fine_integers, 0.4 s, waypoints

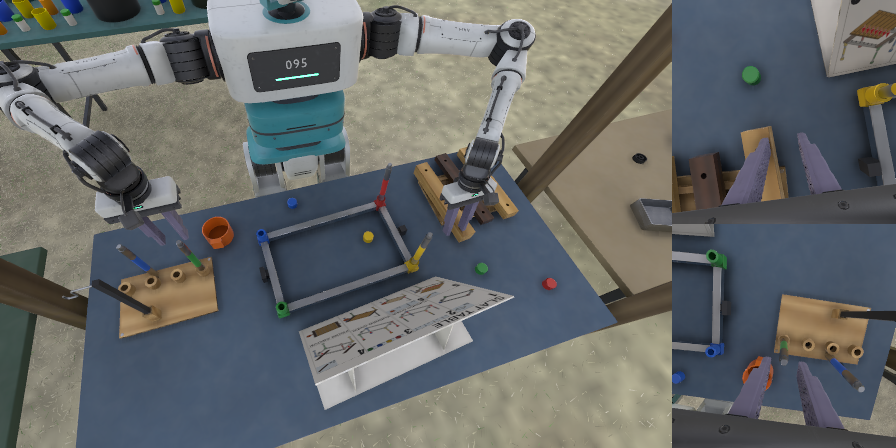R 395 -346 221, 0 0 -100, 4 -100 0, 38. L 462 373 71, 20 2 -98, 8 -100 0, 40. Base. Camera 806 -91 854, -48 15 -86, 25 97 3
39501,-34632,22112,31407,700,-36,3797,46213,37328,7086,-31154,-1208,-3199,4002,0,0,0

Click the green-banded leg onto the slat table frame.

39564,-34622,17103,31405,702,-59,3797,46233,37335,7038,-31162,-1206,-3207,4003,-8,1,1
